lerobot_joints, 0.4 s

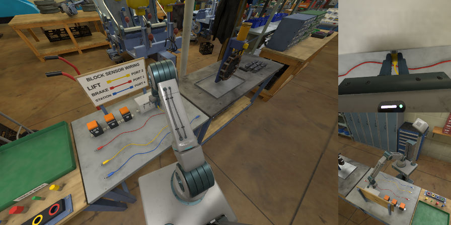R joints -2 46 -7 87 7 47 -23, 640 -27 51, 0 -1 -100, 27 -96 1, 13. Torso joints 558. Base. Camera -3 121 707, 62 -24 -75, -36 -93 0
{"j1.pos": -2.3, "j2.pos": 46.0, "j3.pos": -7.3, "j4.pos": 87.5, "j5.pos": 6.6, "j6.pos": 46.7, "j7.pos": -23.0, "grip.pos": 12, "t1.pos": 558.2, "forward.pos": 0.0, "left.pos": 0.0, "turn_left.pos": 0.0}

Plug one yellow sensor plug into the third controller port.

{"j1.pos": -2.6, "j2.pos": 48.5, "j3.pos": -7.2, "j4.pos": 82.5, "j5.pos": 6.6, "j6.pos": 49.3, "j7.pos": -22.2, "grip.pos": 0, "t1.pos": 558.2, "forward.pos": 0.0, "left.pos": 0.0, "turn_left.pos": 0.0}
